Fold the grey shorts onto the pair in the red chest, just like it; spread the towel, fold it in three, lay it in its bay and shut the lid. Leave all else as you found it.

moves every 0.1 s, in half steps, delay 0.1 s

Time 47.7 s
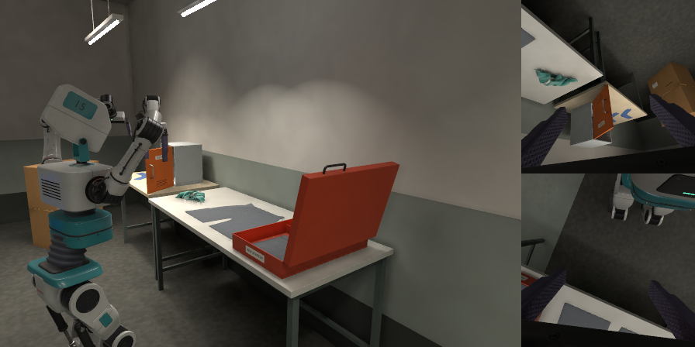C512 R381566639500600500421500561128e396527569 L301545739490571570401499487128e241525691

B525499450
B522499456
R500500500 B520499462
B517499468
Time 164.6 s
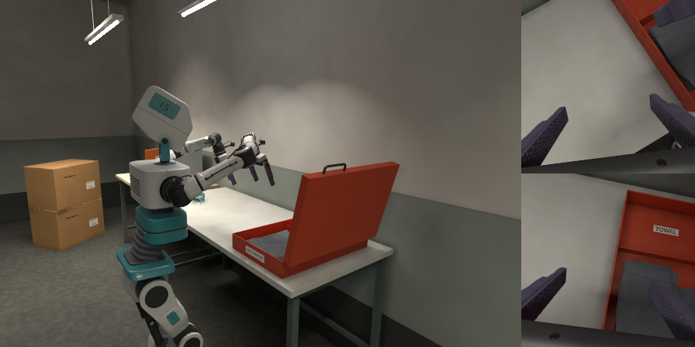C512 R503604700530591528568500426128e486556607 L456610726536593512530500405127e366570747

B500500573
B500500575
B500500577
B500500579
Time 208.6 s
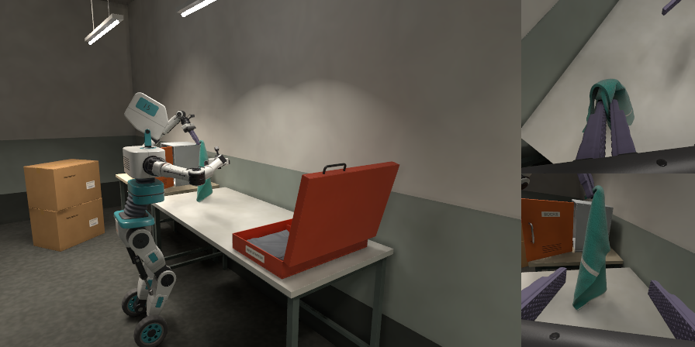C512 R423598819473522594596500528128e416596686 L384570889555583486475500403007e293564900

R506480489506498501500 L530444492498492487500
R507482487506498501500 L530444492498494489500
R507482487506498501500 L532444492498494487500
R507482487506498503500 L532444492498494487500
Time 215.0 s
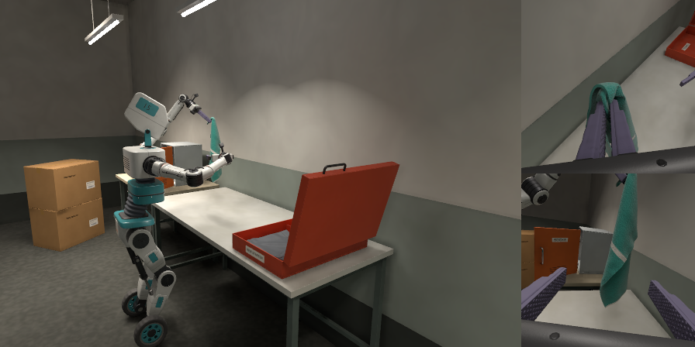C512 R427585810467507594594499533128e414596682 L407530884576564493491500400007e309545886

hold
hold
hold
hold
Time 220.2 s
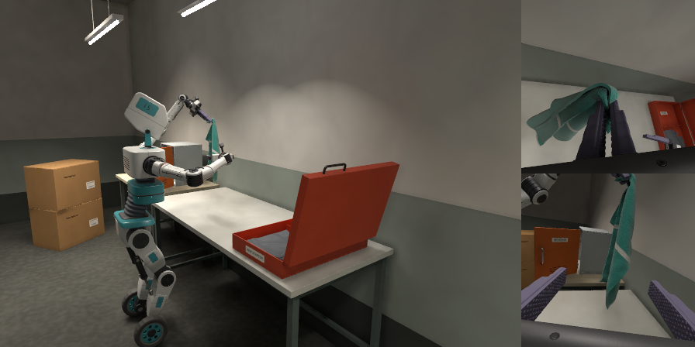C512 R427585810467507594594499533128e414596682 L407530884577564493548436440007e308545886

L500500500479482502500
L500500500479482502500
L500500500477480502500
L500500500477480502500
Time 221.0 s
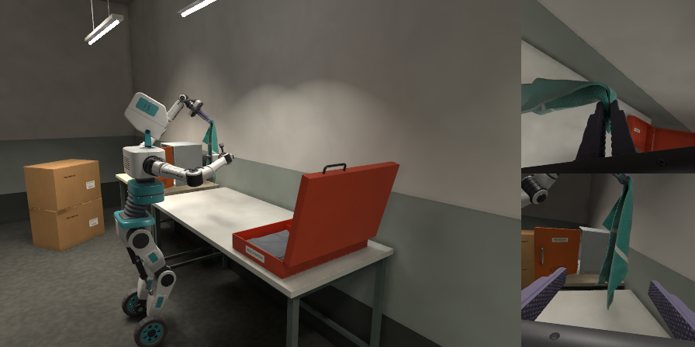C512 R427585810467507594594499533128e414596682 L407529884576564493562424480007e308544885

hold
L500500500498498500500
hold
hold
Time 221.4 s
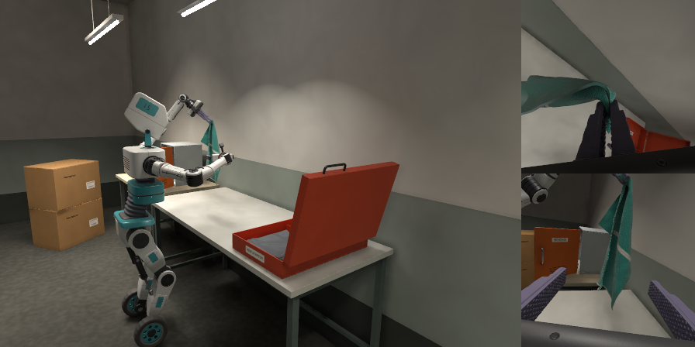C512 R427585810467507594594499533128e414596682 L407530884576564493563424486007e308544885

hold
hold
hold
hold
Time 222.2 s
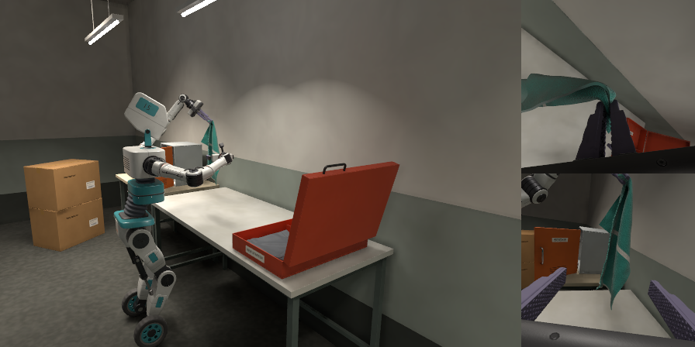C512 R427585810467507594594499533128e414596682 L407530884576564493563424486007e308544885

hold
hold
hold
hold
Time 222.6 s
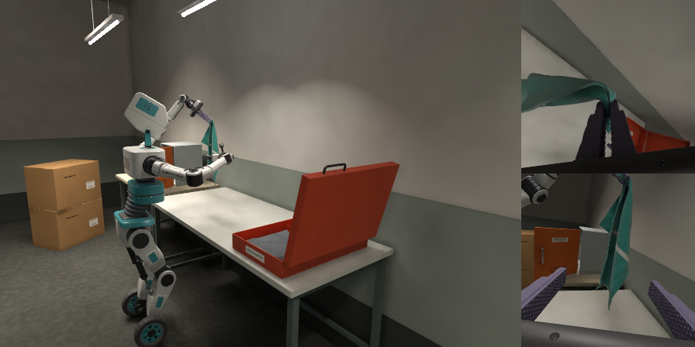C512 R427585810467507594594499533128e414596682 L407530884576564493563424486007e308544885

hold
hold
hold
hold
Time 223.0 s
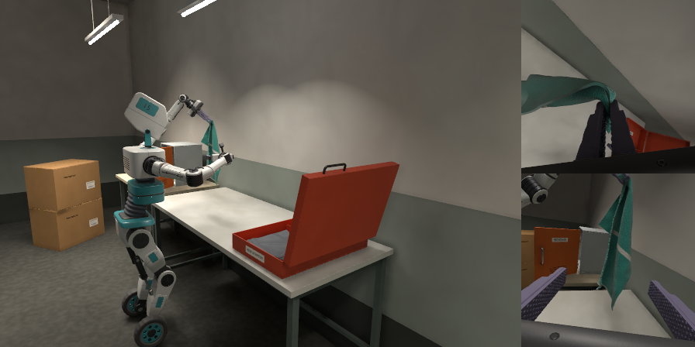C512 R427585810467507594594499533128e414596682 L407530884576564493563424486007e308544885

hold
hold
hold
hold
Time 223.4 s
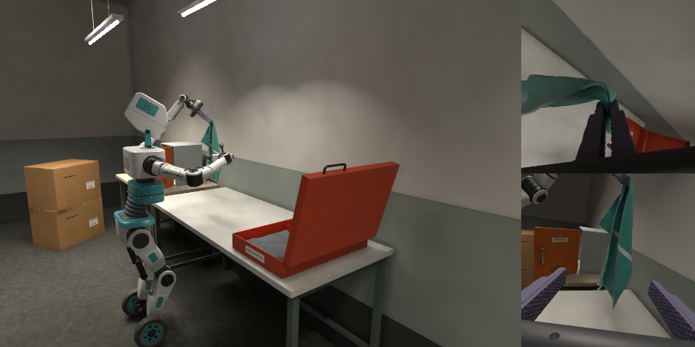C512 R427585810467507594594499533128e414596682 L407530884576564493563424486007e308544885

hold
hold
hold
hold
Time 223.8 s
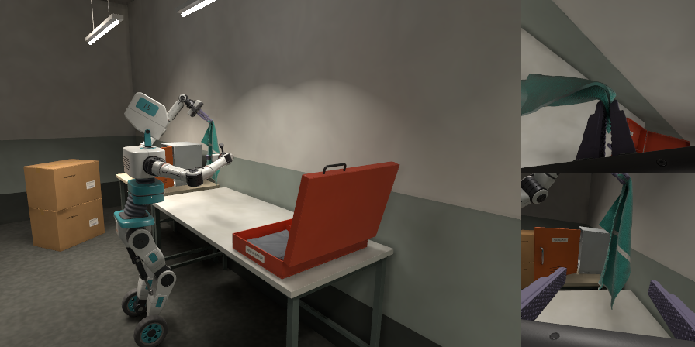C512 R427585810467507594594499533128e414596682 L407530884576564493563424486007e308544885

hold
hold
hold
hold
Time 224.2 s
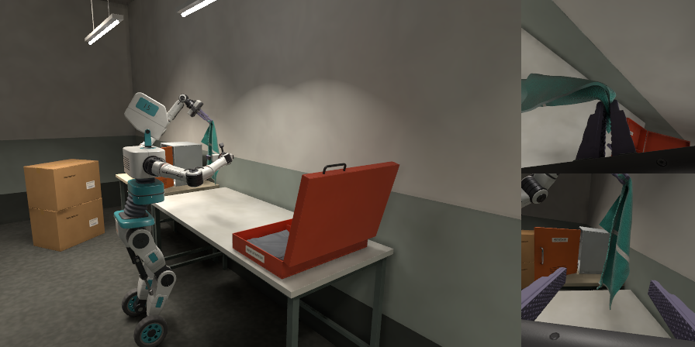C512 R427585810467507594594499533128e414596682 L407530884576564493563424486007e308544885

hold
hold
hold
hold
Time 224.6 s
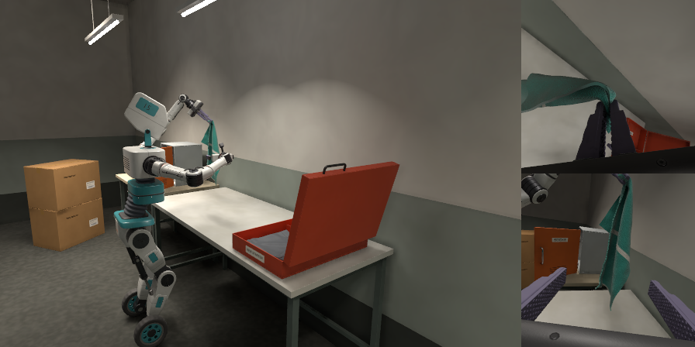C512 R427585810467507594594499533128e414596682 L407530884576564493563424486007e308544885

hold
hold
hold
hold
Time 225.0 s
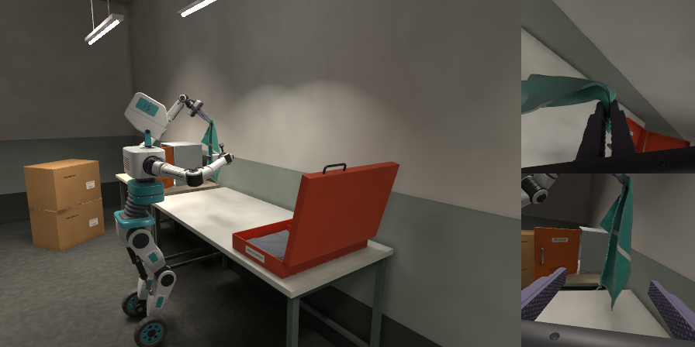C512 R427585810467507594594499533128e414596682 L407530884576564493563424486007e308544885

hold
hold
hold
hold
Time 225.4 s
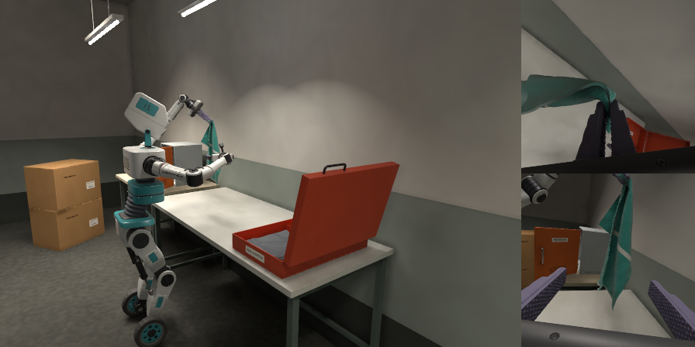C512 R427585810467507594594499533128e414596682 L407530884576564493563424486007e308544885

hold
hold
hold
hold
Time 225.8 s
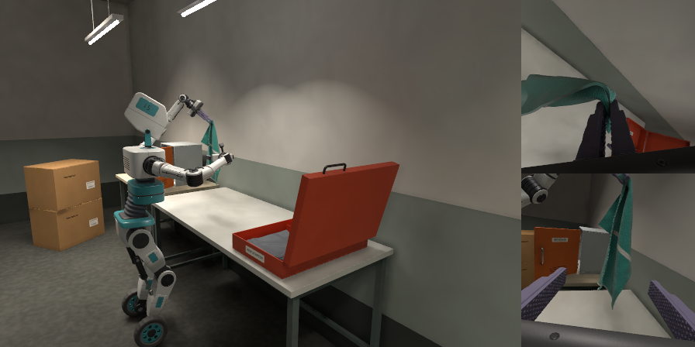C512 R427585810467507594594499533128e414596682 L407530884576564493563424486007e308544885

hold
hold
hold
hold
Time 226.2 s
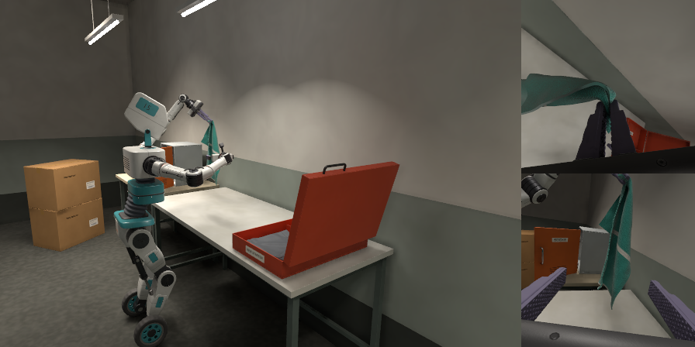C512 R427585810467507594594499533128e414596682 L407530884576564493563424486007e308544885

hold
hold
hold
hold
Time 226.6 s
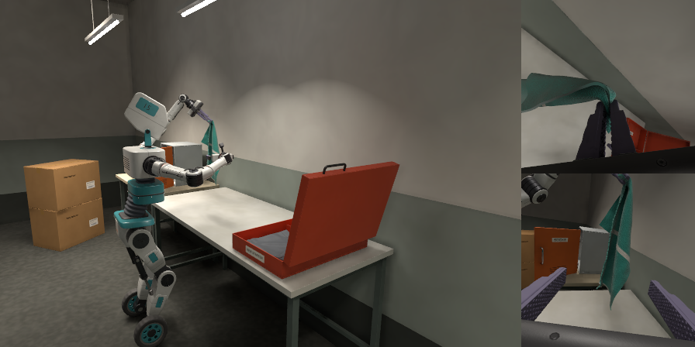C512 R427585810467507594594499533128e414596682 L407530884576564493563424486007e308544885

hold
hold
hold
hold
hold
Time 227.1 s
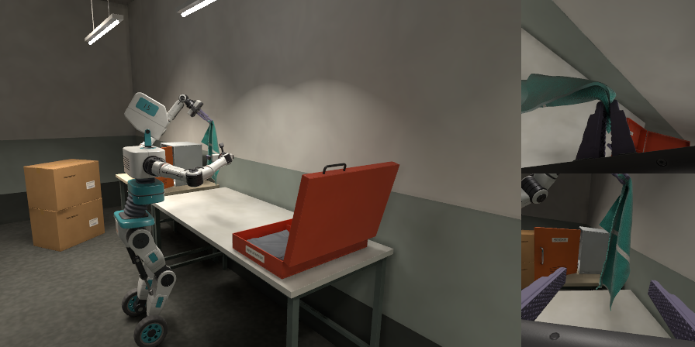C512 R427585810467507594594499533128e414596682 L407530884576564493563424486007e308544885

hold
hold
hold
hold
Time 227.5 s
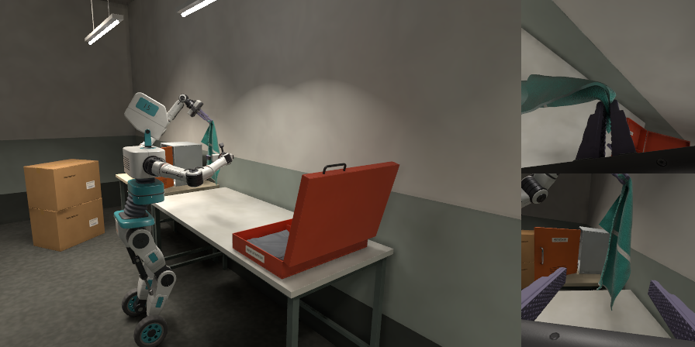C512 R427585810467507594594499533128e414596682 L407530884576564493563424486007e308544885

hold
hold
hold
hold
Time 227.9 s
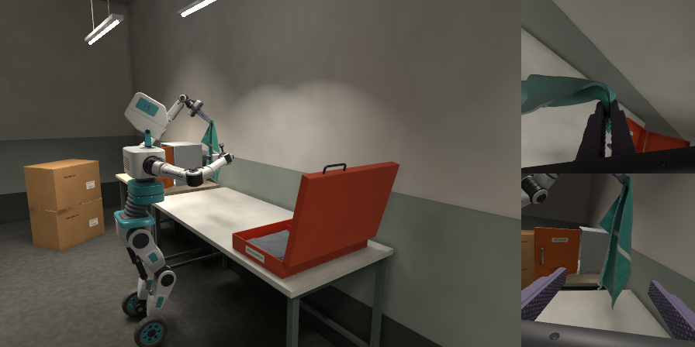C512 R427585810467507594594499533128e414596682 L407530884576564493563424486007e308544885

hold
hold
hold
hold
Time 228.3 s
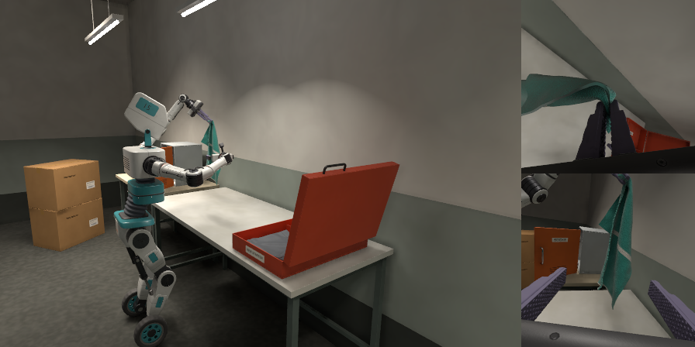C512 R427585810467507594594499533128e414596682 L407530884576564493563424486007e308544885

hold
hold
hold
hold
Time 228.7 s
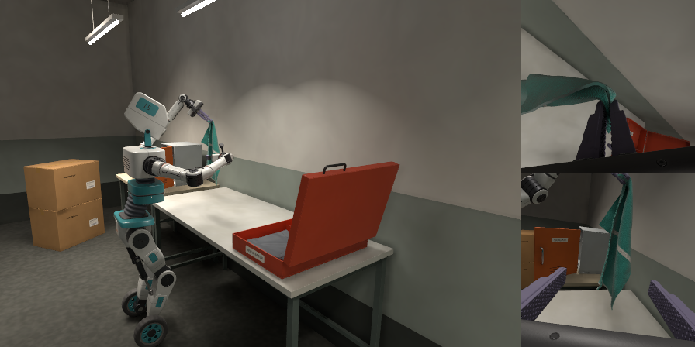C512 R427585810467507594594499533128e414596682 L407530884576564493563424486007e308544885

hold
hold
hold
hold
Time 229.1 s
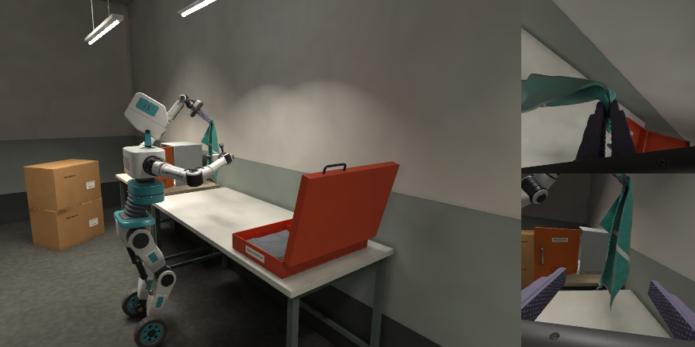C512 R427585810467507594594499533128e414596682 L407530884576564493563424486007e308544885

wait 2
R497502507500504502500 L506502501500498500500
R495502517498510502497 L513506505500496500500
R491502527494518499500 L521510508500494500500
R490500533494522499500 L525512509500494500500
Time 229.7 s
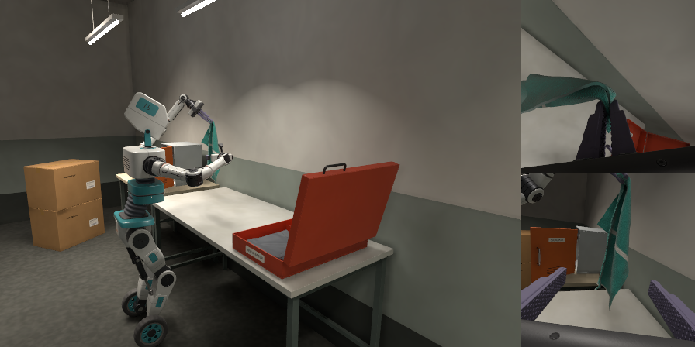C512 R427585813472508596596501528128e414595682 L409531885576565494564424487007e310544885

R489500535494522501500 L527512509500494500500e507498495
R489500535494524501495 L527512509500492498500
R489500535494524499500 L525510507500492498500
R488500532494522499500 L526512505500492500500
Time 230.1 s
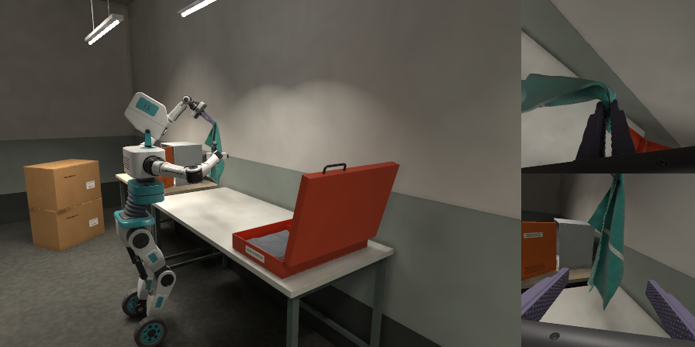C512 R424585821490513599599501510120e415589682 L415534887577564499564424490007e312544884

R491498527494518501500 L522510502
R492498519496514501500 L516508503500496500500
R493502515496512499500 L512506502500496500500
R493502517496512499496 L512506500500496500500
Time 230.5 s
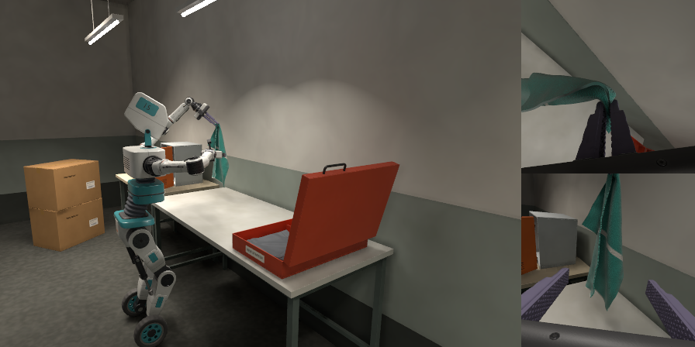C512 R422585826502517599600501497120e415577685 L419536888576565501564424493007e314544883

R492500523496514501500 L516508501500494500500
R490498529496518501493 L520510500500494500500
R492498533496522501500 L522510500500494498500
R489496535498522502500 L522510500500494498500
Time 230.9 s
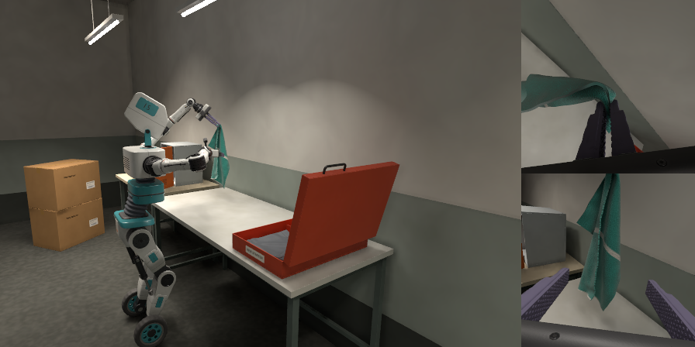C512 R419585832514520597599501486115e420578694 L423538888576565504565424495007e316545882

R487494534498520502496 L523510498500494500500
R486496532498520502493 L523510496500494500500
R486496532496520501500 L524510494500494500500
R485496536496518501496 L524510494500494500500
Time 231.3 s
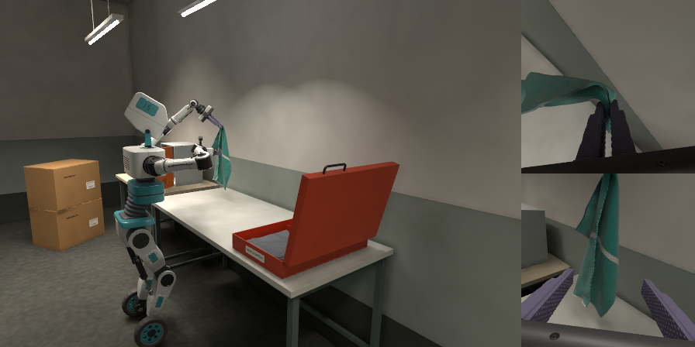C512 R416584839529523593595501470106e425577709 L428540887576564508565424498007e320545880

R485496536498518502500e507474579 L524512494500494500500
R485494534498518502497 L524512492500494500500
R485494534496518501500 L522510490500494498500
R485494534496518501496 L522508490500494498500
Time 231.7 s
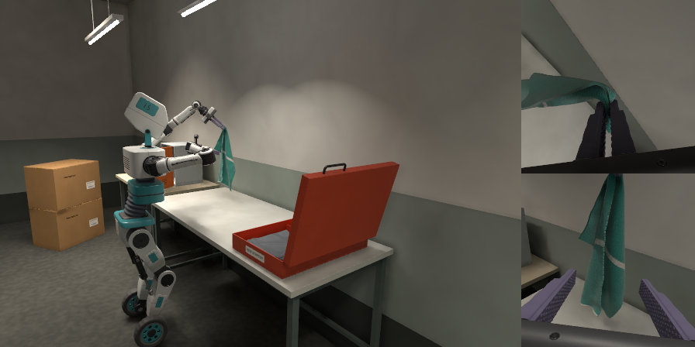C512 R413583847541526587590501457099e425571727 L434543886576565511565424501007e323545877

R483494535498518502500 L522510490500494500500
R483494533498520502497 L523510488500494500500
R483494533496520501500 L523510486500494500500
R481492535496518501500e467470577 L523508488500494500500
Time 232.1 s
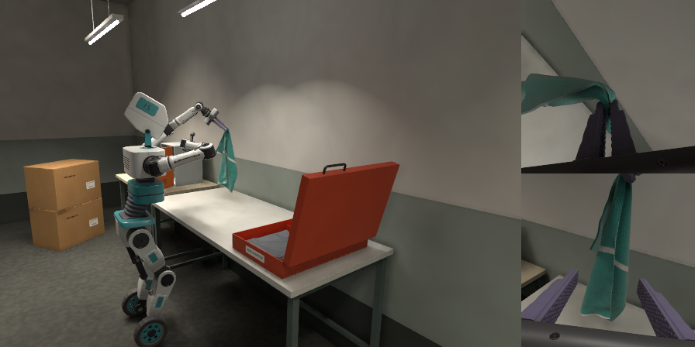C512 R410582855554529580583501444092e421565746 L439545883575564515565424504007e328545874

R484494530498514500500e470476559 L519508487
R490496518498510500500 L512506490500496500500
R494498509498506502500 L507502495
R497498504500502500497
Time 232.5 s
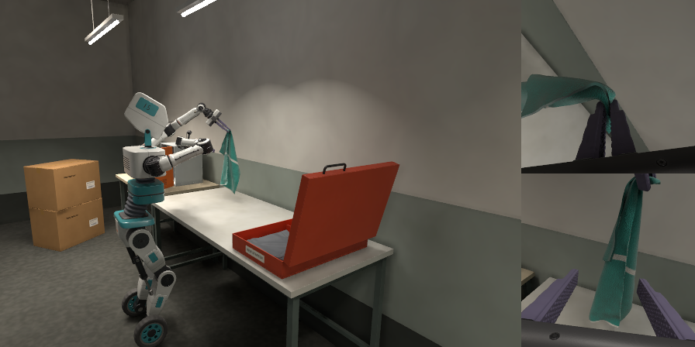C512 R407581860561531573577500436092e416561756 L443547881574565517565424506007e330545871

hold
L500500498
hold
hold
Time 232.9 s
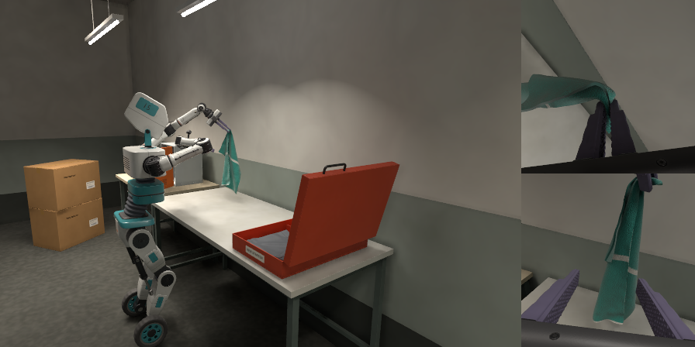C512 R407581861562530573576500435089e416561756 L443547881574565517565424506007e330545871

hold
hold
hold
hold
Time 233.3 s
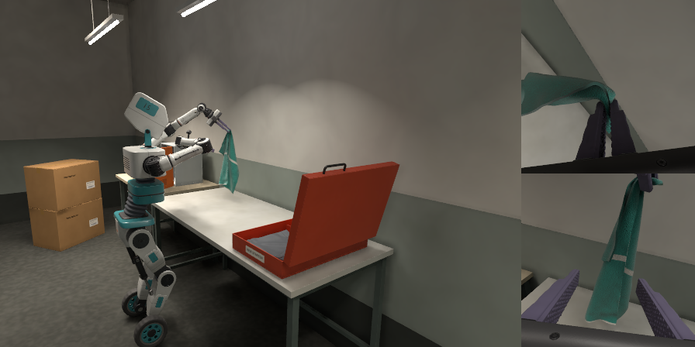C512 R406581861561530573576500435089e416561756 L443547881574565517565424506007e330545871

hold
hold
hold
hold
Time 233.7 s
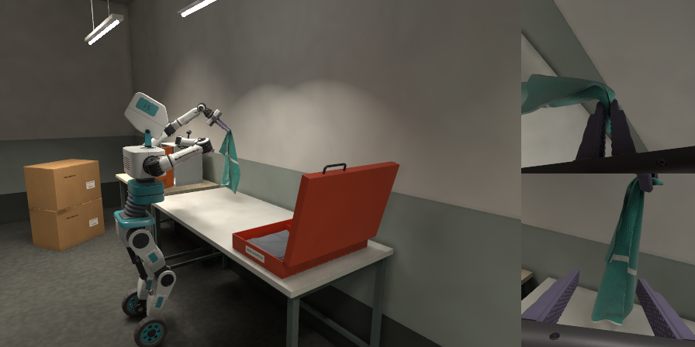C512 R407581861561530573576500435089e416562756 L443547881574565517565424506007e330545871

hold
hold
hold
hold
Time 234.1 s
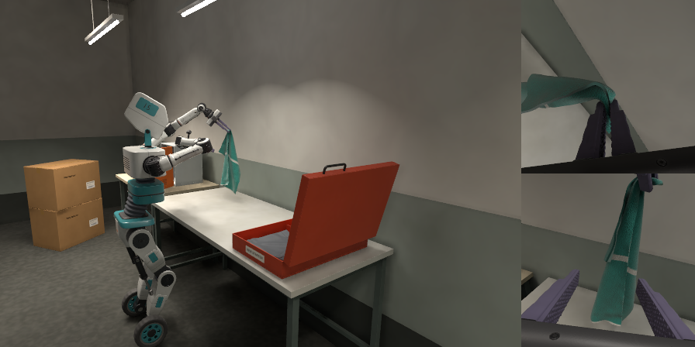C512 R407581861561530573576500435089e416561756 L443547881574565517565424506007e330545871

hold
hold
hold
hold
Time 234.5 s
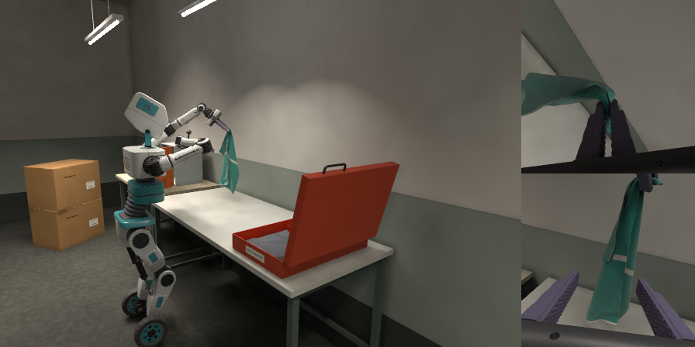C512 R407581861561530573576500435089e416561756 L443547881574565517565424506007e330545871

hold
hold
hold
hold
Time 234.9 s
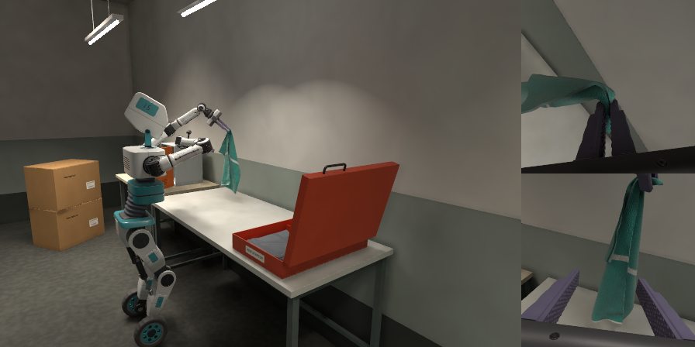C512 R407581861561530573576500435089e416561756 L443547881574565517565424506007e330545871

hold
hold
hold
hold
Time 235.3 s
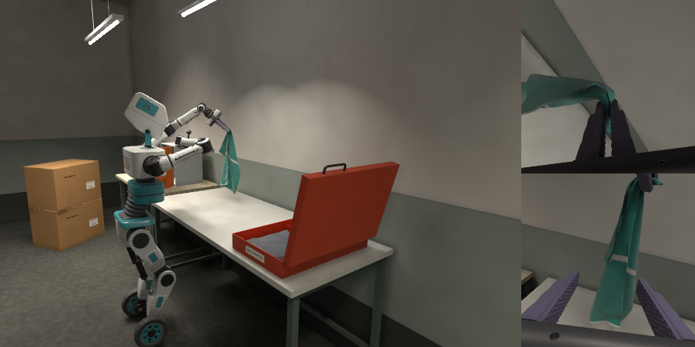C512 R407581861561530573576500435089e416561756 L443547881574565517565424506007e330545871

hold
hold
hold
hold
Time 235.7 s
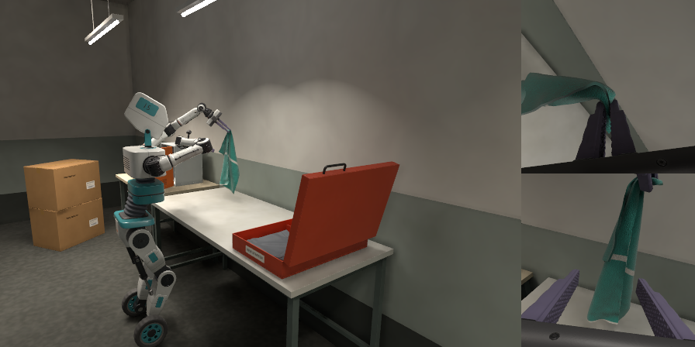C512 R407581861561530573576500435089e416561756 L443547881574565517565424506007e330545871

hold
hold
hold
hold
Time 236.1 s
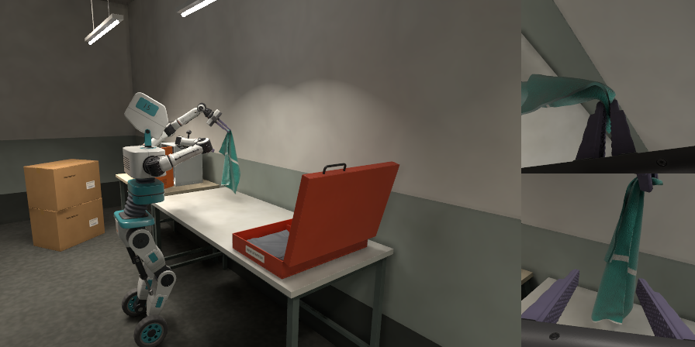C512 R407581861561530573576500435089e416561756 L443547881574565517565424506007e330545871

hold
hold
hold
hold
